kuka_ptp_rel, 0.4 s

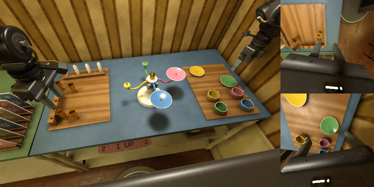R joints 101 42 -139 32 -74 42 -118, 565 -628 908, -2 5 -100, 34 -94 -5, 110. L joints 134 32 -126 131 -59 21 -100, 411 234 1011, 0 0 -100, -97 24 0, 38. Torso joints 691. Base. Camera 123 -12 1378, 59 -9 -80, -16 -99 0

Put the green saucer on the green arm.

R: PTP_REL {A1 -8.60, A2 1.60, A3 9.53, A4 0.43, A5 4.91, A6 -9.03, A7 13.22}
L: PTP_REL {A1 -0.03, A2 0.07, A3 -0.04, A4 -0.01, A5 0.00, A6 -0.04, A7 -0.09}
